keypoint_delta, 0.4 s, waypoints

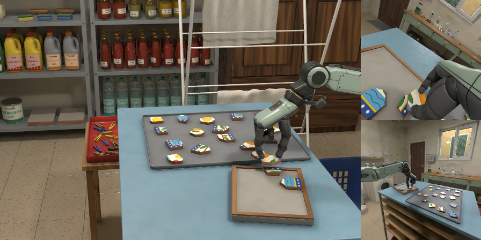R 269 679 1350, 1 100 -7, -99 0 -11, 20, tips 20 29 149, 20 81 151, 8 54 76, -14 52 68. Base. Camera 758, 0 39 92, 100 -1 0

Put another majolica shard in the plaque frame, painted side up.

R501511445488500502522500491t502521494i504479494m500499501r500499501
